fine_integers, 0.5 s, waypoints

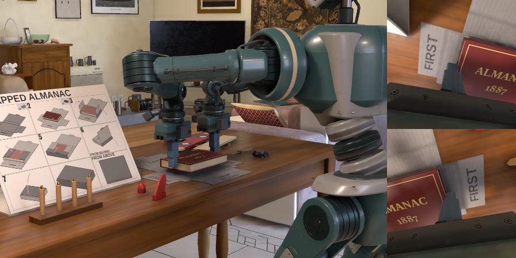R 432 146 39, 0 -2 -100, 33 -94 2, 0. L 363 330 41, -2 2 -100, 35 -94 -2, 0. Base. Camera -1148 1112 445, 86 -48 -18, -49 -87 0
43247,14634,3948,30729,5285,-97,0,36259,33014,4076,-30697,-5582,218,0,0,0,0

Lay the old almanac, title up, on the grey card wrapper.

42701,15359,3649,30961,5376,-112,111,36558,32347,3781,-30949,-5309,123,0,1,-6,0
